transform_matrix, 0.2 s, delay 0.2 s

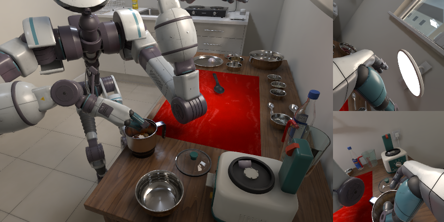R 562 63 149, -21 70 -68, 96 30 1, 23, tips 24 27 133, 25 88 135, 9 54 93. L 529 452 514, 85 48 -23, 49 -87 0, 119, tips 21 13 152, 30 -130 154, 6 -130 154. Camera 1158 -115 595, -75 35 -55, 43 90 -2
right matrix: -0.212 0.955 -0.206 0.562 0.650 0.295 0.700 0.063 0.729 0.015 -0.684 0.149; gripper: 0.023; thumb: 0.024 0.027 0.133; index: 0.025 0.088 0.135; middle: 0.009 0.054 0.093
left matrix: 0.200 0.489 0.849 0.529 0.112 -0.872 0.476 0.452 0.973 0.000 -0.230 0.514; gripper: 0.119; thumb: 0.021 0.013 0.152; index: 0.030 -0.130 0.154; middle: 0.006 -0.130 0.154

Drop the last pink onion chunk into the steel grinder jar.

right matrix: -0.398 0.885 -0.243 0.622 0.689 0.463 0.557 0.099 0.605 0.054 -0.794 0.193; gripper: 0.024; middle: 0.009 0.054 0.092
left matrix: 0.201 0.488 0.849 0.530 0.113 -0.873 0.475 0.453 0.973 0.000 -0.230 0.514
